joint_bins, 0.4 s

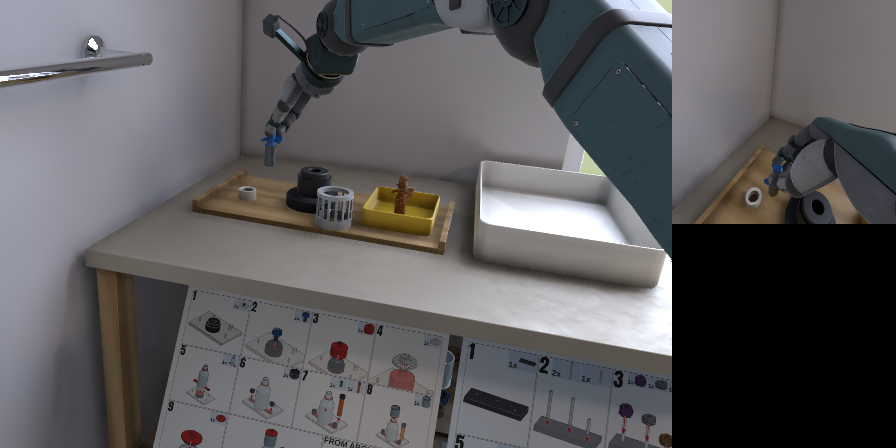R joints 25 49 54 30 46, 800 -304 136, 46 26 -85, 50 -87 0, 7, tips 15 34 124, 21 57 126, 4 55 125. Torso joints 470. Base. Camera 137 364 334, 57 -74 -36, -77 -64 8

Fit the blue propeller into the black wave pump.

143 102 171 111 128 0 129 129 128 128 127 128 128 128 128 128 128 128 128
